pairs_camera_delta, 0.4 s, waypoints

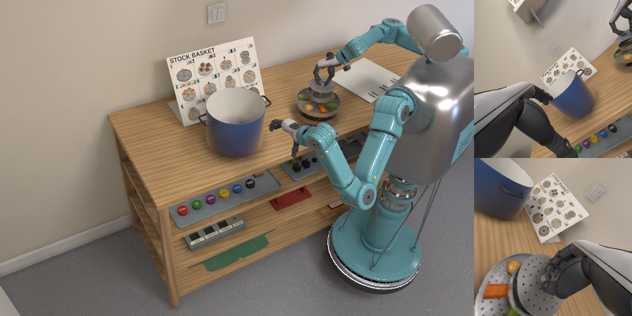R 371 -332 1935, -3 71 71, -87 -37 33, 15, tips 15 30 124, 24 61 125, 6 60 125. L 163 -60 1539, -23 47 85, 54 79 -28, 96, tips 15 12 123, 21 -106 124, 4 -106 125. Base. Camera 2128, 3 -71 -70

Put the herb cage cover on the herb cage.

R: position x=-1 y=+7 z=+8 rotation rx=+0.2 ry=+0.1 rz=+0.3 grip=-15 thumb thumb_x=+1 thumb_y=+13 thumb_z=-3 index index_x=-1 index_y=-7 index_z=-3 middle middle_x=+0 middle_y=-6 middle_z=-3 | L: position x=+0 y=-1 z=+0 rotation rx=-0.2 ry=+0.1 rz=-0.2 | base forward=+0 left=+0 turn_left=+0.0
